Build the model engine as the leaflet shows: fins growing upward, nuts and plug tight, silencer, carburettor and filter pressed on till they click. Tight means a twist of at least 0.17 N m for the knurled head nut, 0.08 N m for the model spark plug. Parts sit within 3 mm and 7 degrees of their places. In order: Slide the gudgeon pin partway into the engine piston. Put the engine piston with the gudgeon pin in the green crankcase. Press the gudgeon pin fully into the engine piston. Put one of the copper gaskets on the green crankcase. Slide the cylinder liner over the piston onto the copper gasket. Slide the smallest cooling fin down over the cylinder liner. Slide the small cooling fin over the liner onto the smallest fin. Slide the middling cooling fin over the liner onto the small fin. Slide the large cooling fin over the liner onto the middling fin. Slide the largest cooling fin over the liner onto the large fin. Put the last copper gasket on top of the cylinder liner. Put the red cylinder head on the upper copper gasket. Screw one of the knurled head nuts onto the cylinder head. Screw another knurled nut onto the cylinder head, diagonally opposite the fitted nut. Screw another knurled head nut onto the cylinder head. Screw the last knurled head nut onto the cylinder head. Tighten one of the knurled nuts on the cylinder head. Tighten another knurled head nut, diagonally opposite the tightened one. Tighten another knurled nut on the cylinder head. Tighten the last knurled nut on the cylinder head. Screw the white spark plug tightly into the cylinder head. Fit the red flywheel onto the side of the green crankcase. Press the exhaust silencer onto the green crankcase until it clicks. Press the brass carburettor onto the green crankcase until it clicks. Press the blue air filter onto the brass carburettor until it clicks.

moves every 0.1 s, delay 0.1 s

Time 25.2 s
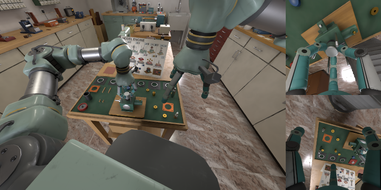C548 R532559311500600500407500537142t500418647i571541647m429541647e594517284 L476598342500600500599500488031t500520647i524487647m479488647e407545333 E522547

Lt500504500i504498500m497497500
Lt500514500i510494500m490494500
Lt500521500i516490500m484491500
Lt500519500i513492500
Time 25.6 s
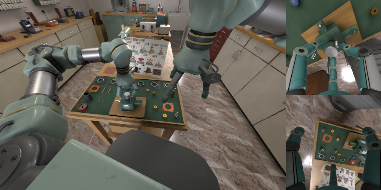C548 R532559311500600500407500537142t500418647i571541647m429541647e594517284 L476598342500600500599500488048t500530647i531483647m473484647e407545333 E522547

Li506496500
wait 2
L500499499
L501502499
L501506499
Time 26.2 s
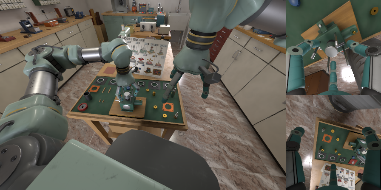C548 R532559311500600500407500537142t500418647i571541647m429541647e594517284 L476598342500600500599500488073t500545647i540477647m462478647e407545333 E522547

L502509499
L502509499
L502506499
hold
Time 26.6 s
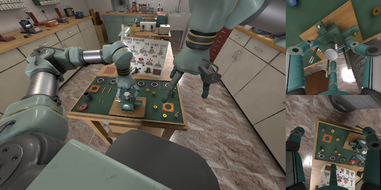C548 R532559311500600500407500537142t500418647i571541647m429541647e594517284 L476601342500600500599500488073t500545647i540477647m462478647e407546333 E522547

hold
Lt500496500i496502500m504502500
Lt500495500m505503500
Lt500495500i495502500
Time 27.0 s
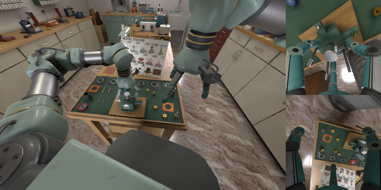C548 R532559311500600500407500537142t500418647i571541647m429541647e594517284 L476602342500600500599500488072t500544647i539478647m462478647e407547333 E522547

Lt500495500i495503500m505503500
Lt500495500i495503500m505503500
Lt500495500i495503500m505503500
Lt500495500i495503500m505503500
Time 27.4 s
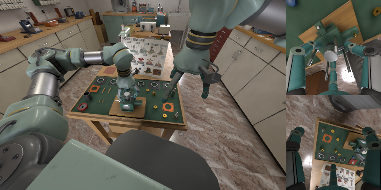C548 R532559311500600500407500537142t500418647i571541647m429541647e594517284 L476602342500600500599500488058t500537647i533481647m468482647e407547333 E522547

Lt500495500i495503500m505503500
Lt500495500i495503500m505503500
Lt500495500i495503500m505503500
Lt500495500i495503500m505503500
